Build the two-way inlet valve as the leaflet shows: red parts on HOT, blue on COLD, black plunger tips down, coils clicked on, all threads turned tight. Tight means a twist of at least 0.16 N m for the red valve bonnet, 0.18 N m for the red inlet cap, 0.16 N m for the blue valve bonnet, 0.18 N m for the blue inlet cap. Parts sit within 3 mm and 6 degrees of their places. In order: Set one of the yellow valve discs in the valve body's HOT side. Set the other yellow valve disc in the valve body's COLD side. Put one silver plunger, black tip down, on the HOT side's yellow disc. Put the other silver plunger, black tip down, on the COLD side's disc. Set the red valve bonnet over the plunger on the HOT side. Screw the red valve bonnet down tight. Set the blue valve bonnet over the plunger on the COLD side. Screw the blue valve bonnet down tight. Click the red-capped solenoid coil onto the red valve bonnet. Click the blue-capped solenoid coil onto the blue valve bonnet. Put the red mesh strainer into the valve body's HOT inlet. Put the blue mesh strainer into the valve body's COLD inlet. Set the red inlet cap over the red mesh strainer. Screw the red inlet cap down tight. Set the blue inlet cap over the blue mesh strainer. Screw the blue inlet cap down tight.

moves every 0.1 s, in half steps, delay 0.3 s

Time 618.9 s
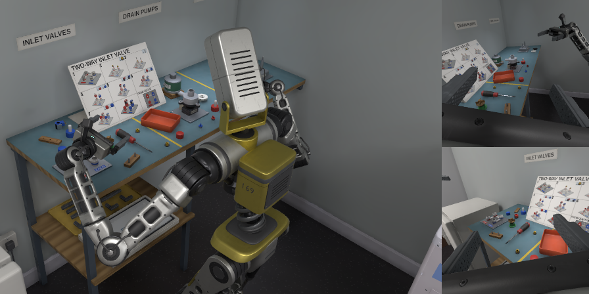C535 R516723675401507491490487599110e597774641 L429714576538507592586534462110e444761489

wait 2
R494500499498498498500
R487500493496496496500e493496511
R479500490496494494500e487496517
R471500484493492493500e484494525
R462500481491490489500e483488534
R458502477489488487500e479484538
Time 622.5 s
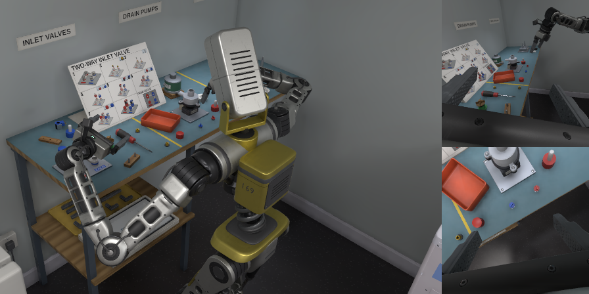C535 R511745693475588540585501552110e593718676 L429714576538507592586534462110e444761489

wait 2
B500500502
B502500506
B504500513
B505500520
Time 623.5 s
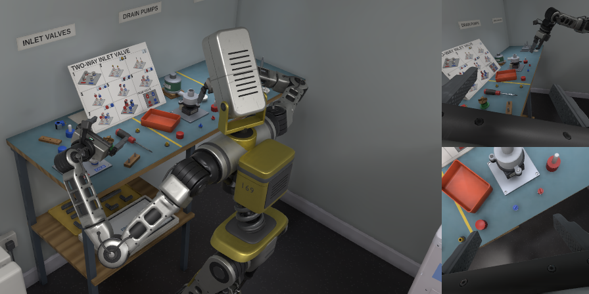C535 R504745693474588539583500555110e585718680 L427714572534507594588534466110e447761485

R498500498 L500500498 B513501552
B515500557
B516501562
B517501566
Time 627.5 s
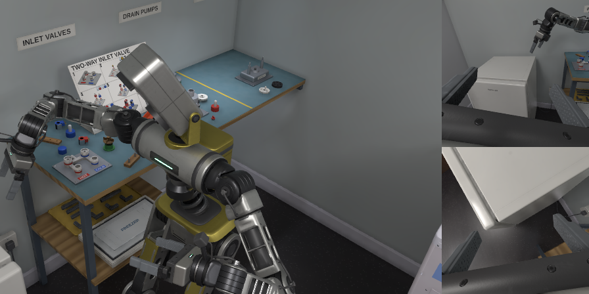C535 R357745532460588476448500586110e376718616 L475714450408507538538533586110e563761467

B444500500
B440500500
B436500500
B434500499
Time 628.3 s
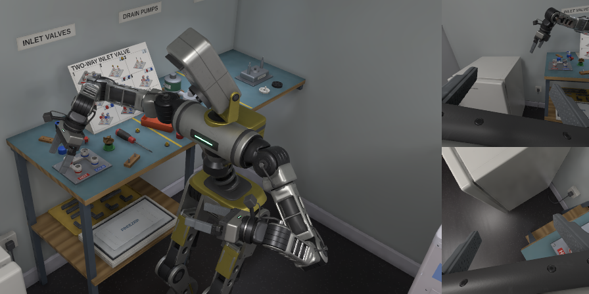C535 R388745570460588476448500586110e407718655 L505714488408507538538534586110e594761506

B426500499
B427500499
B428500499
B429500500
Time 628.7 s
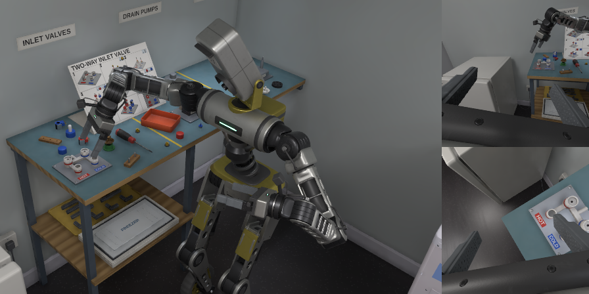C535 R408745595460588476448500586110e428718680 L525714512408507538538534586110e614761531

B430500500
B433500500
B436500499
B440500499
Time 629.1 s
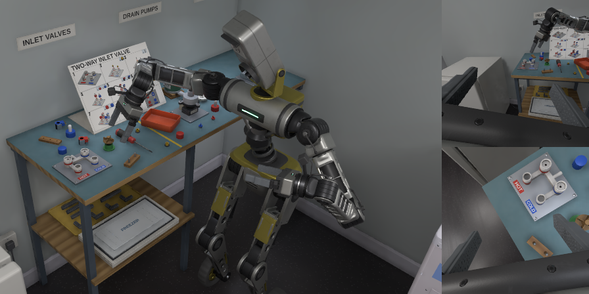C535 R425745617460588476449500586110e442718698 L542714534408507538538534586110e629761549

B444500500
B448500500
B453500500
B459500500
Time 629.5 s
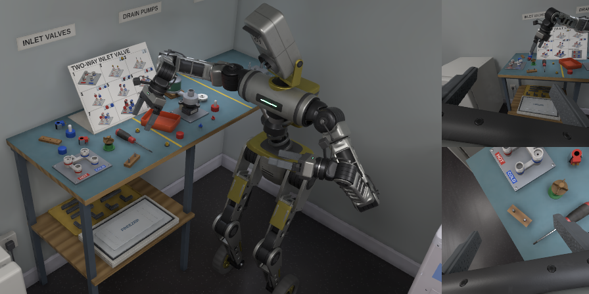C535 R443745639460588476449500586110e460718720 L560714555408507539539534586110e647761570

B464500500
B470500500
B476500500
B483500500
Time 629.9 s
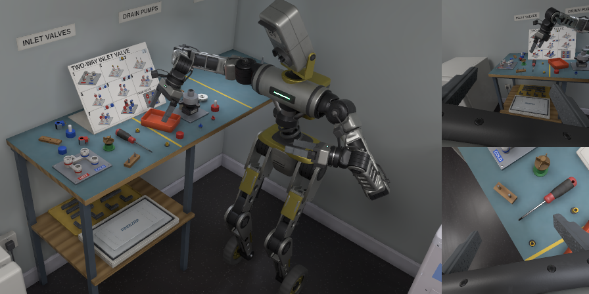C535 R457745656460588476449500586110e476718739 L574714573408507539538534586110e662761589

B489500499
hold
hold
hold
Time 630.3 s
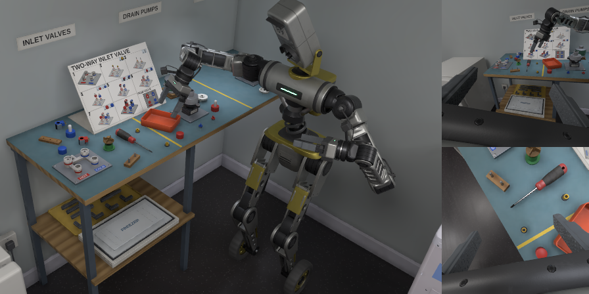C535 R463745663460588476449500586110e480718745 L580714580408507539538534586110e667761595

R502534502500500500460
R506568505502500498460
R509592507502500498460
R509600507502502498466
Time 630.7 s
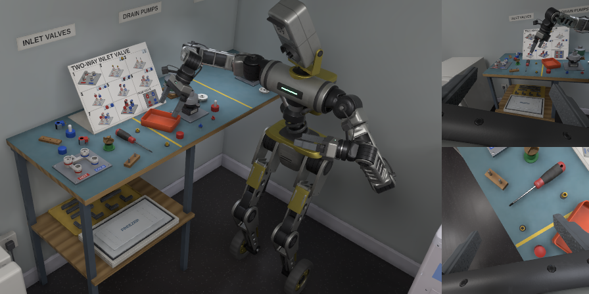C535 R463745664460588476449500586110e481718746 L580714580408507539539533586110e667761595

R508602505
R504598504500502496500
R496584500
R490570495
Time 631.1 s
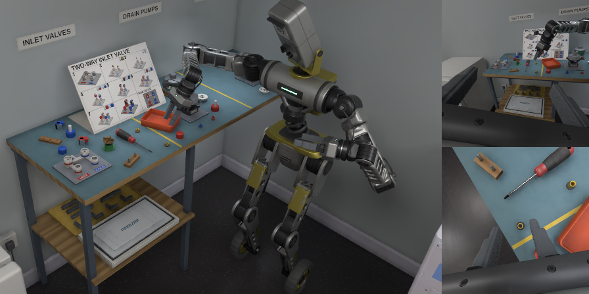C535 R465763665461589477449500586036e483721749 L580714581408507539539534586110e667761596

R485554491
R485540491
R490522495502500500500
R498508498
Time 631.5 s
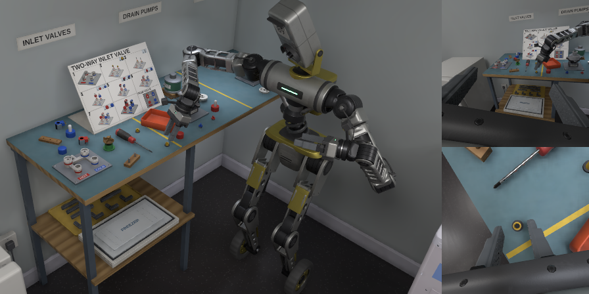C535 R464783665462590478450500587036e483726748 L580714581408507539539534586110e667761596

hold
hold
hold
hold
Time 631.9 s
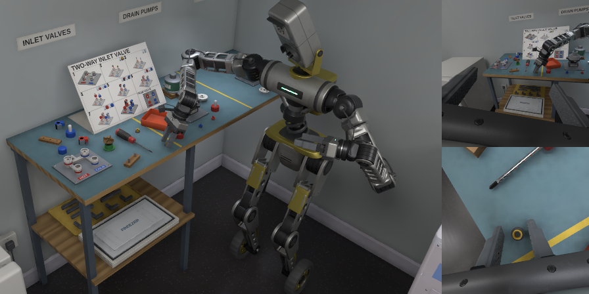C535 R462787664462590478450500587036e482727747 L580714581408507539539534586110e667761596

R500496502
R500496502500500500472
R500496502
hold
hold
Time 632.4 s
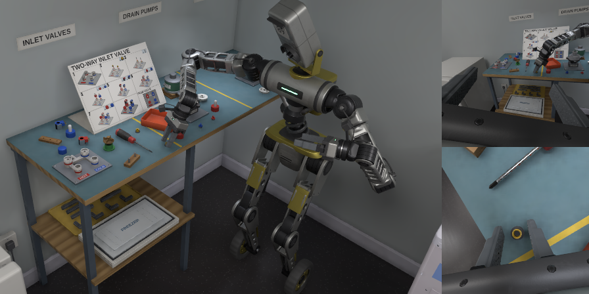C535 R462787664462590478450500587024e483727747 L580714581408507539539534586110e667761596

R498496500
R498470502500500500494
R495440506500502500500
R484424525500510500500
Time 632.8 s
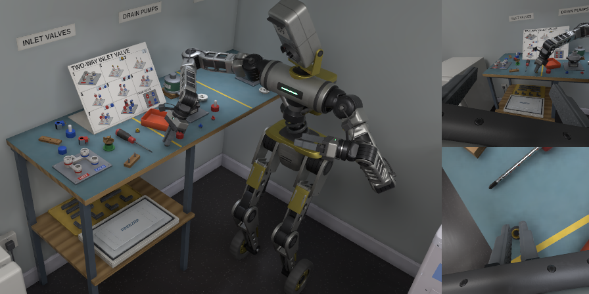C535 R463786664462590478450500587013e483726748 L580714581408507539539534586110e667761596

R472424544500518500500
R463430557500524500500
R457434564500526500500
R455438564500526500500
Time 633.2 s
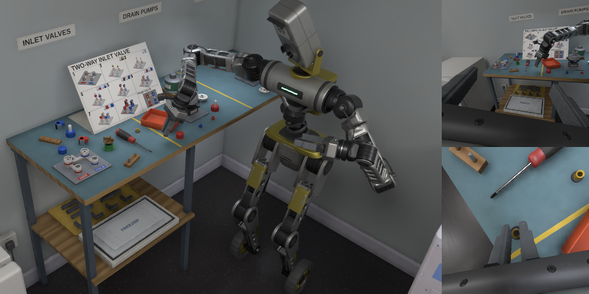C535 R460774668461590480454500589013e483723750 L580714580408507539539534586110e667761596

R459442562500526500500
R466452551502522500500
R475464536502514500500
R487482517500508500500
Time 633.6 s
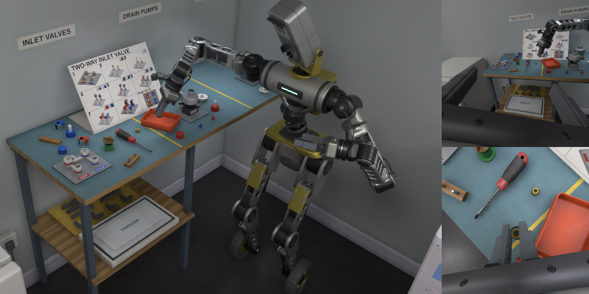C535 R450758683458590488474501597012e489715759 L580714581408507539539534586110e667761596

hold
hold
R500502500
hold
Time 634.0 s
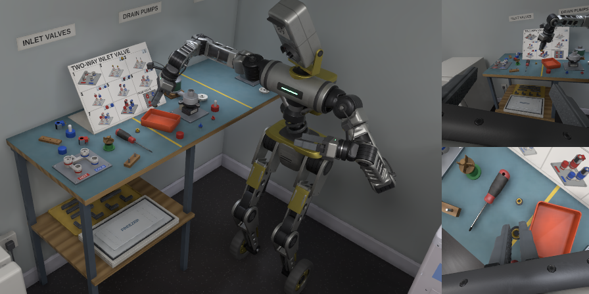C535 R446753688457590492481500598012e490714761 L580714581408507539539534586110e667761596

B505500500
B514500500
B525500499
B536500499
B545500499
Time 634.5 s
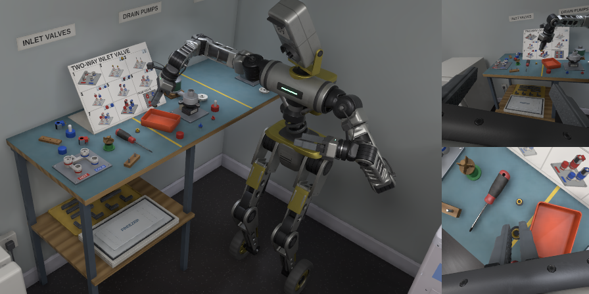C535 R445753686457590491481500598012e488714759 L579714579408507539539534586110e666761594

R498500498 B552500499
B558500499
B563500499
B566500499
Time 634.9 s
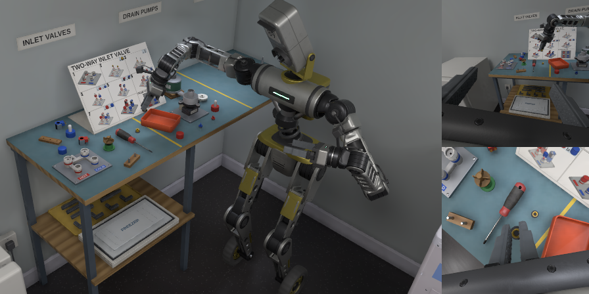C535 R433753672457590492482500598012e477714745 L567714565408507539539534586110e654761579

B568500499
B568500499
B566500498
B562500498
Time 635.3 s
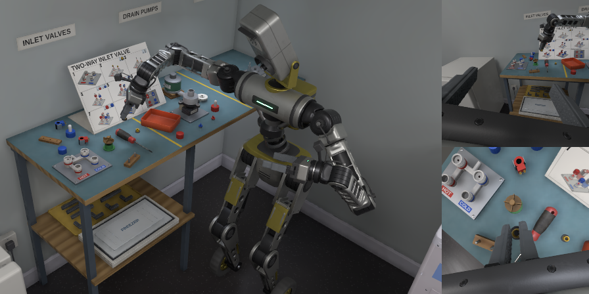C535 R415753651457590492482500598012e459714724 L548714543408507539539534586110e635761557

B557500499
B551500499
B543500499
B534500499
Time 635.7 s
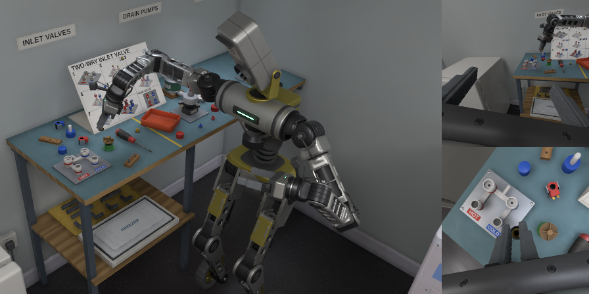C535 R400753633457590492482500598012e446714708 L532714524409507540540533585110e621761541

B524500500
B514500500
hold
hold
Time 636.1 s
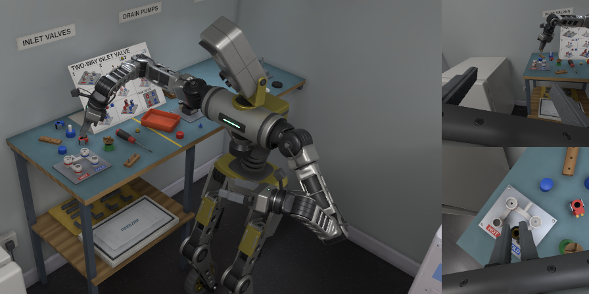C535 R388753619457590492483500598012e432714692 L520714510409507540540533585110e607761524

hold
hold
hold
R480526496
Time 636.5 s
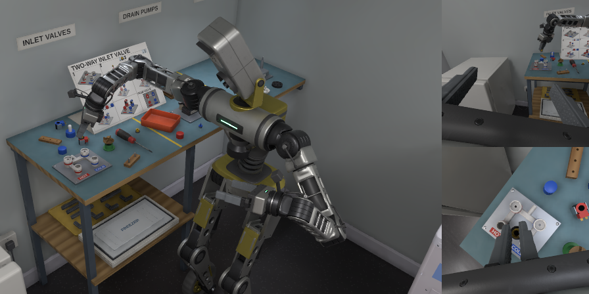C535 R387753618457590492483500598012e431714691 L520714510409507540540534585110e607761523

R457554492
R443572489
R443572489
R457562492
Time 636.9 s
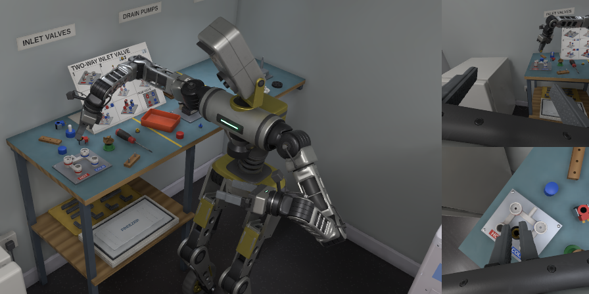C535 R384757618457590492483500598012e431715690 L520714510409507540540534585110e607761523

R474548496
R488526499
hold
hold
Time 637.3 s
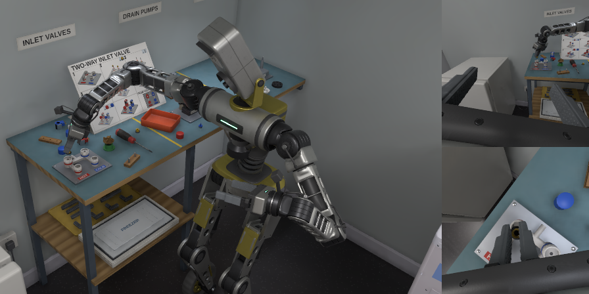C535 R373772616457590492483500598012e427719685 L519714509409507540540534585110e607761523

hold
R500500500
hold
R500504500
R502508500
R502510502
R500512502
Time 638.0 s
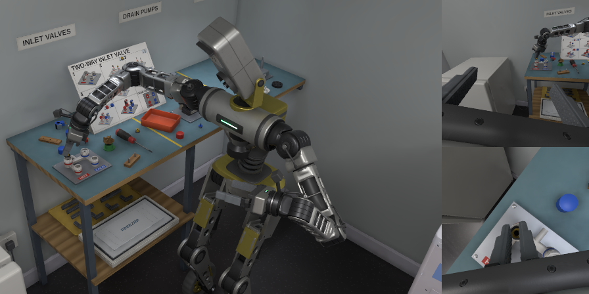C535 R373773616457590492482500598012e427720685 L519714509409507540540534585110e607761523

R500514500
R500516498
R500510500
hold
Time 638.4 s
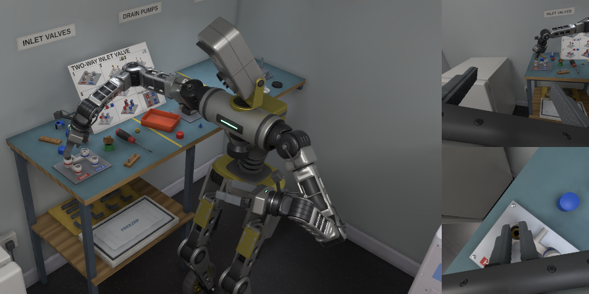C535 R373775616457590492483500598012e427720685 L519714509409507540540534585110e607761523

hold
R500502500
R500502500500500500511
hold
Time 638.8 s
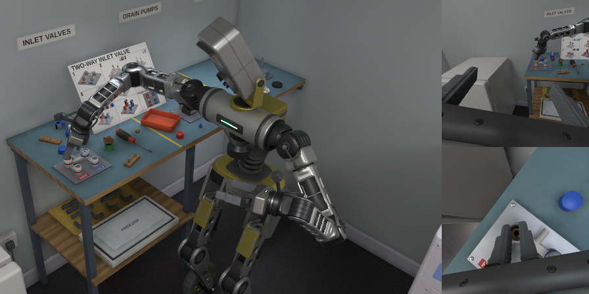C535 R373777616457590492482500598012e427720685 L519714509409507540540534585110e607761523

hold
hold
R500494500
R502470502500502500500
R504442506500510498512
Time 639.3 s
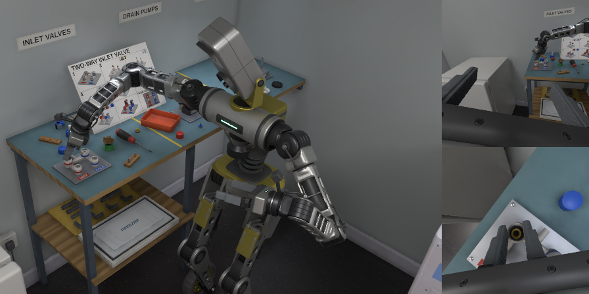C535 R373778616457590492482500598023e427720685 L519714509409507540540534585110e607761523

R518436523496532496500
R534446541492556495500
R542458553490572495500
R545466555490578497500
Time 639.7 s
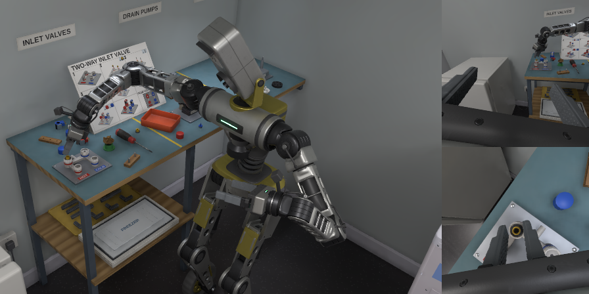C535 R375768618457590496493502600035e428718686 L519714509409507540540534585110e607761523

R547472554490580499500
R547472554492578503500
R544474553493576507500
R540474549495572508500
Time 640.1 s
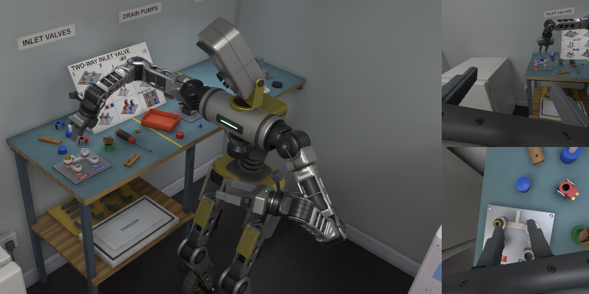C535 R384760629461592511547509588035e431715691 L519714509409507540540534585110e607761523

R534478541497560508500
R525484530497542506500
R513492517498522504500
hold
